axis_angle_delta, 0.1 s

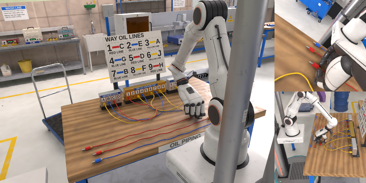R 377 -155 1, -1 -4 -100, -100 10 1, 2, tips 25 50 155, 25 84 157, 9 62 105, -14 57 94, -30 55 84. Base. Camera -306 532 590, 82 -41 -41, -47 -88 -6

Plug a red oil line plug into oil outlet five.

position: 0.0 0.0 -0.6; rotation: 0.53 -0.85 0.00 0.5; gripper: 0.2; thumb: 0.0 0.0 0.0; index: 0.0 0.0 0.0; middle: 0.0 0.0 0.0; ring: 0.0 0.0 0.0; little: 0.0 0.0 0.0
